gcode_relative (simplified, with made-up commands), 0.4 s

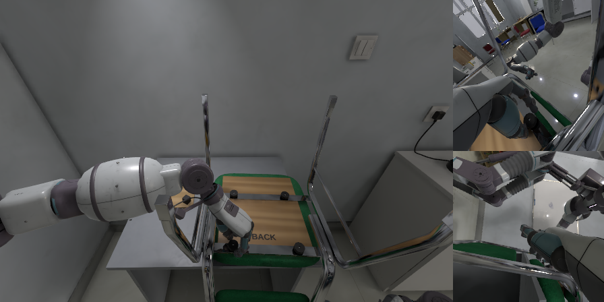R 441 -319 696, 62 69 -37, -61 72 33, 0, tips 83 118 98, 33 101 130, 7 105 137. L 533 -21 838, -1 1 -100, 34 94 0, 5, tips 1 -40 153, 43 -76 155, 9 -55 87. Base. Head 0 35. Camera 227 0 1399, 81 0 -58, 0 -100 0

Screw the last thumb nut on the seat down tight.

T2 G91 G1 X0.0 Y0.0 Z0.0 A0.0 B0.0 C0.0 S17.1
T2 M100 (thumb) 18.7 4.2 -0.4
T2 M100 (index) -17.7 -3.7 -0.5
